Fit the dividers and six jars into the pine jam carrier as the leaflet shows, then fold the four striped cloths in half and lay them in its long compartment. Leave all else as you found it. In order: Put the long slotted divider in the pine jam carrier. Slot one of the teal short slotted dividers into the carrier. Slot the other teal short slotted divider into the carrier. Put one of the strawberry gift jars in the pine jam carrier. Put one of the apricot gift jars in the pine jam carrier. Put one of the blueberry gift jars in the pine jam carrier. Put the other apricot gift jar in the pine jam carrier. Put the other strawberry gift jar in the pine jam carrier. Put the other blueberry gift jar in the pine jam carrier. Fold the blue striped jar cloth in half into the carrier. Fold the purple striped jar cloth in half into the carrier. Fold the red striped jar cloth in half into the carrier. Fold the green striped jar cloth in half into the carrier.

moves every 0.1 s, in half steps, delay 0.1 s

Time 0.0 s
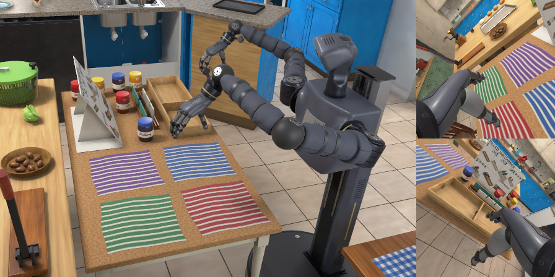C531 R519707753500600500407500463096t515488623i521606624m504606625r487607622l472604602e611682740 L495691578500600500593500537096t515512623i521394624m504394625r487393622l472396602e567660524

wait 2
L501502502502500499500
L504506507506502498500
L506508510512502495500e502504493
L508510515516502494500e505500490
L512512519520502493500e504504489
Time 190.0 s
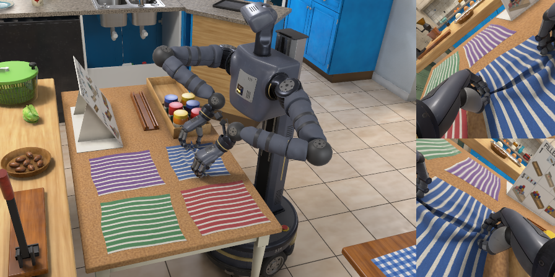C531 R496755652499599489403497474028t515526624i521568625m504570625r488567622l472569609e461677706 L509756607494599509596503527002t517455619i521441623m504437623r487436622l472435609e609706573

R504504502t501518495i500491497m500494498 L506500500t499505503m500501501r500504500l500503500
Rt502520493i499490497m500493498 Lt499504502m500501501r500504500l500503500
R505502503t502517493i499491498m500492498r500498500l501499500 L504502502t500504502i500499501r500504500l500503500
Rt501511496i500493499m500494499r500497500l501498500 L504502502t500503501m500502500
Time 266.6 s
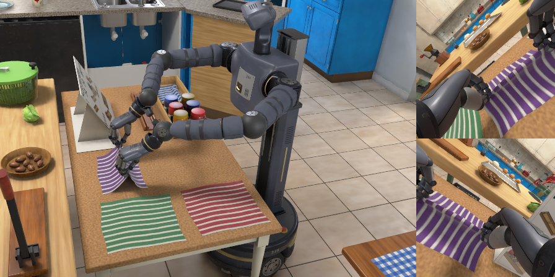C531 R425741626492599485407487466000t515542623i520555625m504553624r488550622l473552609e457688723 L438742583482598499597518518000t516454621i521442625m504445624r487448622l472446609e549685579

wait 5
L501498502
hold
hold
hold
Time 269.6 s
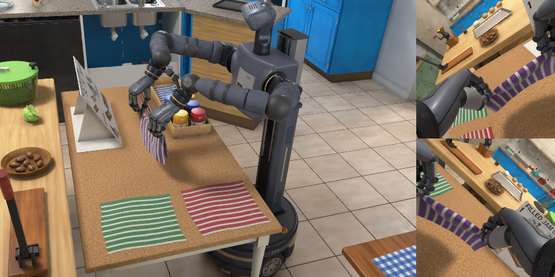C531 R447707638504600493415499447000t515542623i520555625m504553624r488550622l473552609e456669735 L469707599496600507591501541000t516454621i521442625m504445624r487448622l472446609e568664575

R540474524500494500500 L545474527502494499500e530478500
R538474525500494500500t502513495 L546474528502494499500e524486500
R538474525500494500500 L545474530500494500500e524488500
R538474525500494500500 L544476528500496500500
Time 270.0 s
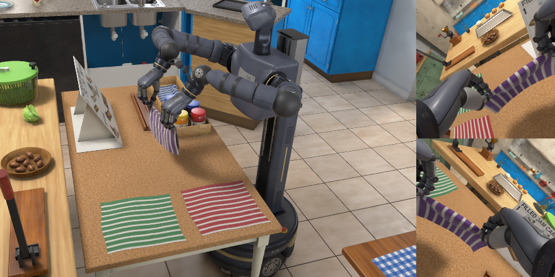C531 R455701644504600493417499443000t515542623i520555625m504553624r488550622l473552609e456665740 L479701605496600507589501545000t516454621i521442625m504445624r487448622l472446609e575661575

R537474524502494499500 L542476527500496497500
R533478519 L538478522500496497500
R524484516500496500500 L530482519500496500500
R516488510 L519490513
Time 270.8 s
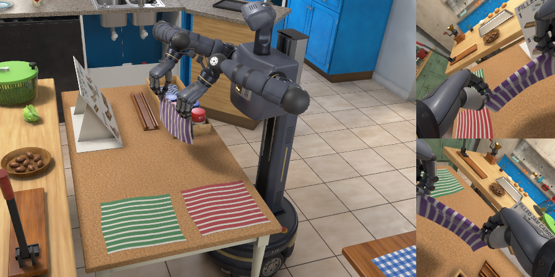C531 R465694650504600493420499439000t515543623i520555625m504553624r488550622l473552609e457661745 L491695612495600507587501549000t516454621i521442625m504445624r487448622l472446609e581658575

hold
hold
B500500497
B500500490
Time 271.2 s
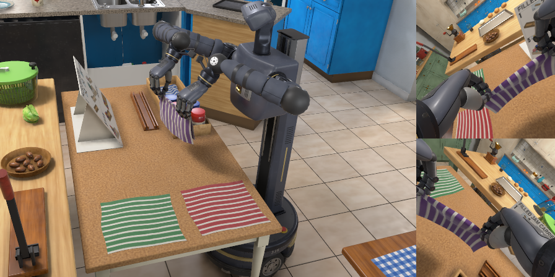C531 R465694650504600493420499439000t515543623i520555625m504553624r488550622l473552609e457661745 L491695612495600507587501549000t516454621i521442625m504445624r487448622l472446609e581658575

B500500478
B500500467
R498500504 L498498504 B500500456
R498500504 L498498504 B500500448
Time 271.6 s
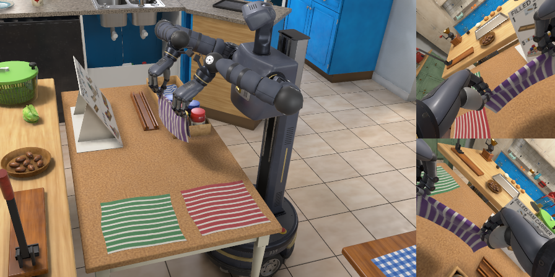C531 R462694657504600493417499444000t515543623i520555625m504553624r488550622l473552609e459661751 L485695617496600507590501544000t516454621i521442625m504445624r487448622l472446609e573658575

B500500440
R500498503 L498500501 B500500434
B500500428
L500500503 B500500423
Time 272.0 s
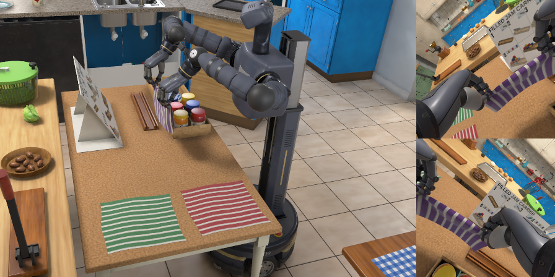C531 R455694678503600493409500459000t515543623i520555625m504553624r488550622l473552609e469661772 L470695635497600508596501528000t516454621i521442625m504445624r487448622l472446609e550658578

Ri500491497 B500500420
B500500419
Li499509497 B500500420
R500500500l500499500 B500500422
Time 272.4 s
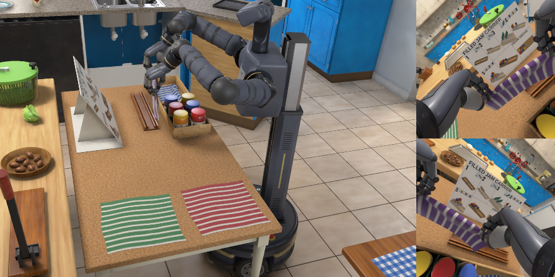C531 R451694708501600492402500482000t515543623i521555625m504553624r488550622l473552609e486661795 L456695662499600508600501504000t516454621i521442625m504445624r487448622l472446609e519658588

B500500425
Lm500503499 B500500430
B500500437
B500500445
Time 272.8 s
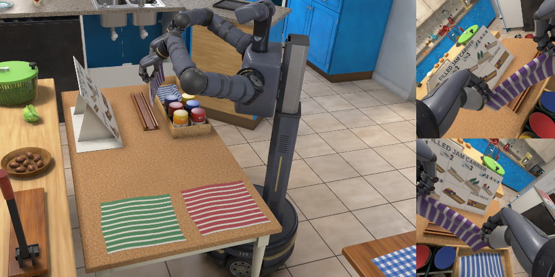C531 R454694736499600492400499504000t515543623i521555625m504553624r488550622l473551609e508661814 L449695691501600508598501482000t516454621i521442625m504445624r487448622l472446609e494658604

Lt501492497i499509497 B500500453
R500500497 L500500497r500501500l500501500 B500500462
R500500497 B500500472
L500500497 B500500483
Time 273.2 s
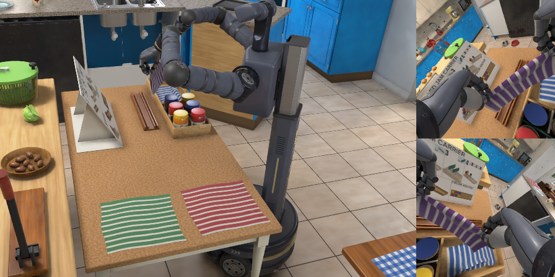C531 R459694754498600492402499519000t515543623i521555625m504553624r488550622l473551609e524661823 L447695710502600508595501468000t516454621i521442625m504445624r487448622l472446609e479658618

R499500496 L499500496
hold
hold
hold
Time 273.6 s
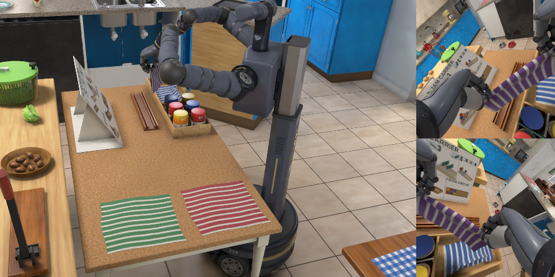C531 R460695757498600492402499522000t515543623i521555625m504553624r488550622l473551609e527661824 L447695713502600508594501465000t516454621i521442625m504445624r487449622l472447609e477658620

hold
hold
R501500504500498500500 L504500505500498500500
R499500508500496500500 L508500509500496500500
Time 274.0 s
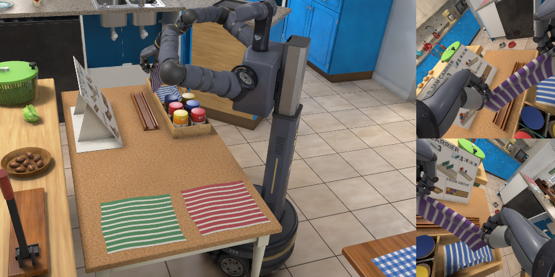C531 R460695757498600492402499522000t515543623i521555625m504553624r488550622l473551609e527661824 L447695713502600508594501465000t516454621i521442625m504445624r487449622l472447609e477658620

R500502518500492500500 L514500519500492500500
R501502528500488500500 L521502530500488500500
R503502540500482500500 L529502542500482500500
R504504547500478500500 L535504549500478500500
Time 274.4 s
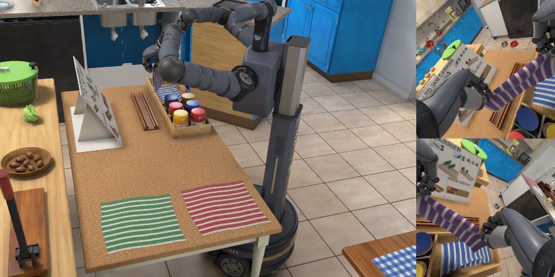C531 R460695761498600493401500516000t515543623i521555625m504553624r488550622l473551609e529663827 L450695717502600508596501470000t516454621i521442625m504445624r487449622l472447609e475656625

R502506551500476500500 L541504552498476501500
R502504551498476501500 L541504552500476500500e492458579
R501504550498478501500 L538502552500478500500
R501504550500478500500 L538502552500478500500
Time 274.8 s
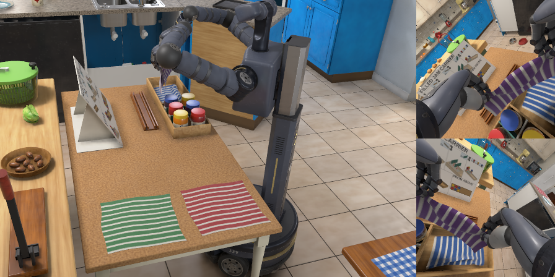C531 R461696771499600492400499499000t515543623i521555625m504553624r488550622l473551609e537669835 L458696728500600508599501487000t516454621i521442626m504445624r487449622l472447609e472648640

R501504550500478500500 L539504551500476500500
R501504550500476500500 L539506551499476498500
R504506550500476500500 L538504552500478500500
R503504548500478500500 L538504552500478500500e516478582
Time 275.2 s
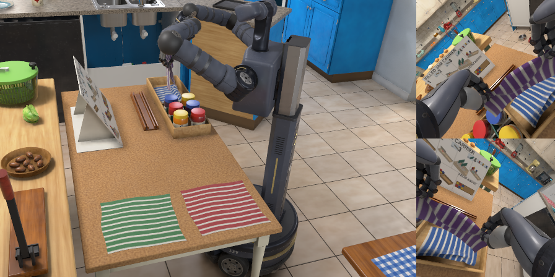C531 R461697782501600492402499482000t515543623i521555625m504553624r488550622l473551609e543674840 L466697739499600508600501505000t516454621i521442626m504445624r487449622l472447609e472642658

R503510546500480500500e523512514 L537510548500478500500e518482578
R504516541501480502500 L534516542500482500500e514492570
R508530533501486502500 L528530532502486499500e508504557
R510546523502490499500 L524544524502490499500
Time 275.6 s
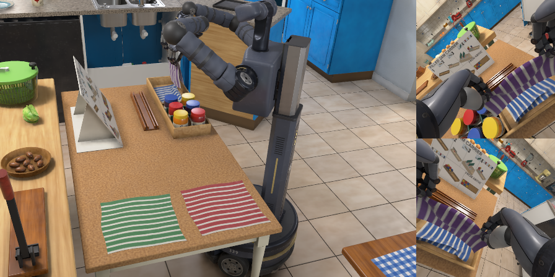C531 R462699792502600492406499467000t515543623i521555625m504553624r488550622l473551609e548677843 L474699749497600507598501520000t516454621i521442626m504445624r487449622l472447609e476639675

R512556514 L520556517500494500500
R512560511500496500500 L518560511
R512554508 L515552508500498500500
R511542506500498500500 L514542507
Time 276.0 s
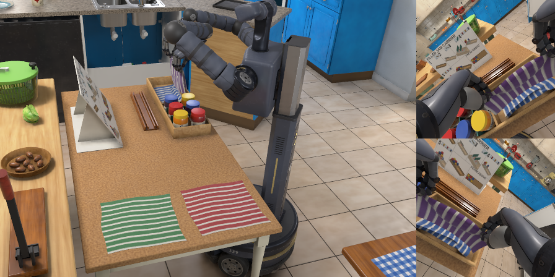C531 R464710796502600493408499462000t515543623i521555625m504553624r488550622l473551609e553683845 L478710753497600507597501525000t516454621i521442626m504445624r487449622l472447609e475642684

R505526503 L510528505
R504516502 L504516502
R500510500 L500510500
R500508500 L500508500
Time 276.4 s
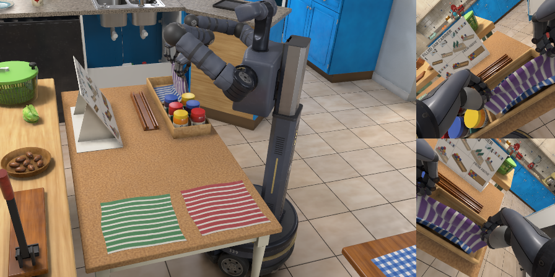C531 R466717797502600492408499461000t515543623i521555625m504553624r488550622l473551609e556686846 L480717754497600507597501526000t516454621i521442626m504445624r487449622l472447609e475645688

R500510500 L502512499
R500516500 L502516499
R500524500 L500524500
R499530498 L497530500
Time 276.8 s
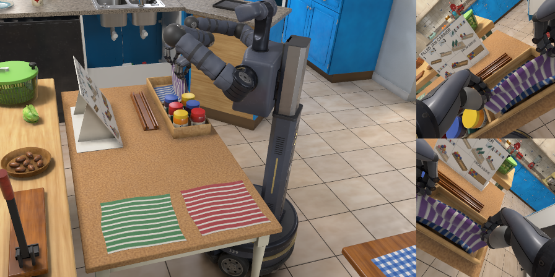C531 R466720797502600492408499461000t515543623i521555625m504553624r488550622l473551609e556687847 L481720754497600507597501526000t516454621i521442626m504445624r487449622l472447609e474647689

R493530495 L493530498e497508505
R488526495 L488526495
R482524495 L482522492
R479524492 L478522490
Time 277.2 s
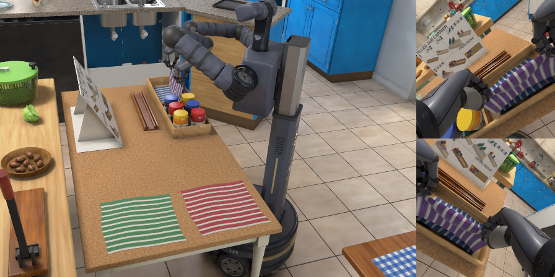C531 R464726796502600493408499461000t515543623i521555625m504553624r488550622l473551609e555690846 L479726754497600507597501526000t516454621i521442626m504445624r487449622l472447609e473649690

R478522490 L479522492
R478522493e479504492 L478522493
R479522494e483502493 L479522492
R479522492 L479524492
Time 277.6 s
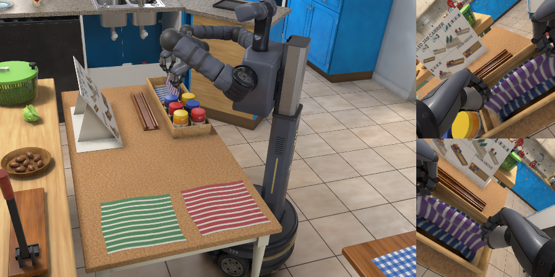C531 R460731795503600493408500461000t515543623i521555625m504553624r488550622l473551609e551692845 L475731752498600507597501526000t516454621i521442626m504445624r487449622l472447609e471652688

R479522492 L481524493
R481524493 L481522493
R485522495 L483520493
R488516495 L488516495
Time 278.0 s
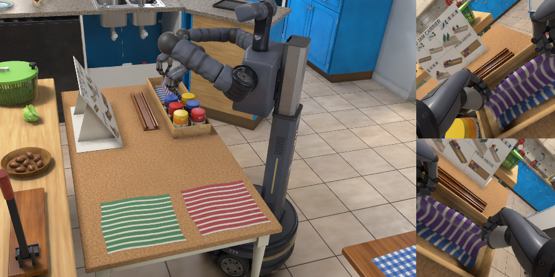C531 R455736793503600492408499461000t515543623i521555625m504553624r488550622l473551609e547693843 L470736751498600507597501526000t516454621i521442626m504445624r487449622l472447609e469655686

R492510497 L492510497
R496506498 L496506498
hold
L500500500
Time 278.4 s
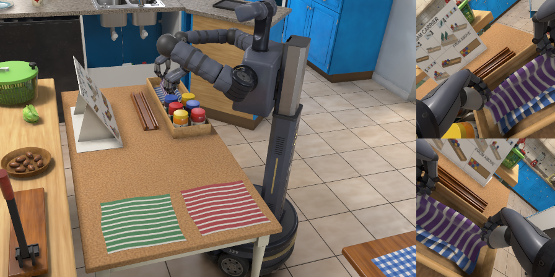C531 R453738792503600493408499461000t515543623i521555625m504553624r488550622l473551609e545695842 L468738750497600507597501526000t516454621i521442626m504445624r487449622l472447609e468656685

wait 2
R499500498
R499502498498500501500 L499502498
R496504498500500503500 L496504498500498503500
R494506500498500504500 L495506497498498504500
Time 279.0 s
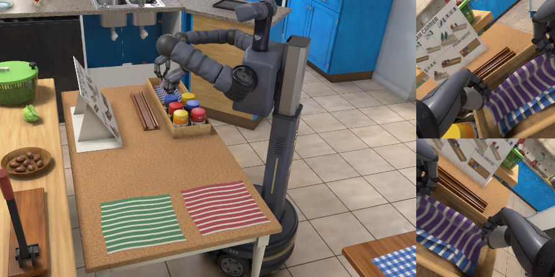C531 R453739792502600492408499461000t515543623i521555625m504553624r488550622l473551609e545695842 L468739750497600507597501526000t516454621i521442626m504445624r487449622l472447609e468657685

R492508497497500505500 L493508498498500507500
R492508497497500508500 L492510497498500507500
R490510495497500508500m501497499 L490512495498500507500
R490512495498502507500 L489512496497500508500e497512505
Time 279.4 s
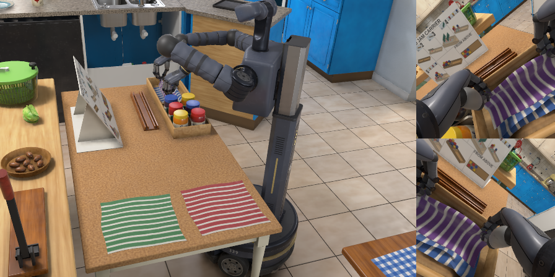C531 R451741792497599490408493461000t515543623i521555625m504553624r488550622l473551609e546696842 L466741749492600506596506527000t516454621i521442626m504445624r487449622l472447609e468657687

R489512496498502507500 L489510496498500510500e494522505
R489512496497500508500 L490510495499498508500e493522504
R490510498497500508500 L492512497498498507500e495518507
R492512497497500508500 L492512497497500508500e499508508
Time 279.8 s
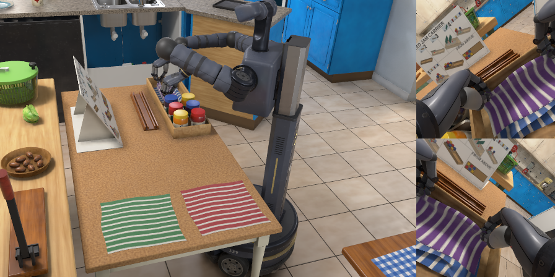C531 R448743791492599488408488462000t515543623i521555625m505553624r488550622l473551609e546699842 L463743748486599505595512527000t516454621i521442626m504445624r487449622l472447609e467661688

R492512497495500507500 L492512497497500508500
R492512497495502507500 L490512495499498508500
R492512497497502508500 L489514496499498508500
R492514497498500507500 L490514495498500507500
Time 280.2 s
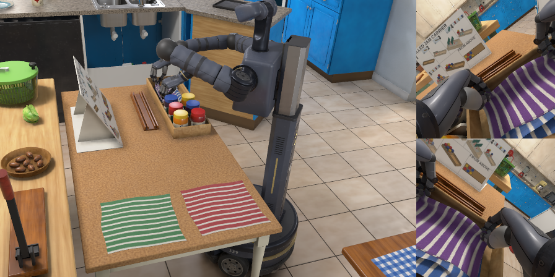C531 R446746790486598485409482463000t515543623i521555625m505553624r488550622l473551609e546701841 L461746748480598503594518528000t516454621i521442626m504445624r487449622l472447609e467663690

R492514497498500507500 L492512497497500508500
R490512495497500508500 L493512498497500508500e497522508
R492510497 L493512498498500507500e492528499
R493510498498500504500 L493510495i500510497e493526498
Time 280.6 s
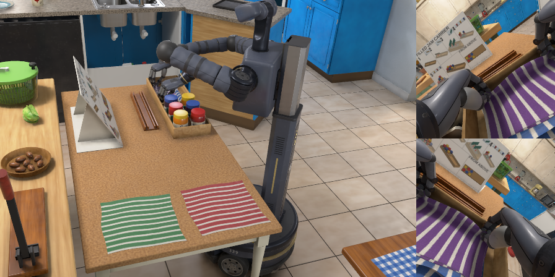C531 R444748789481597483410476463000t515543623i521555625m505552624r488550622l473551609e547704841 L459748747475597501593524527000t516454621i521442625m504446624r487449622l472447609e467666692

R494508500498500504500 L493508495500498503500
R494508500 L492508497m501502499
L493508498500500500500t500490496r500501500
L493506498
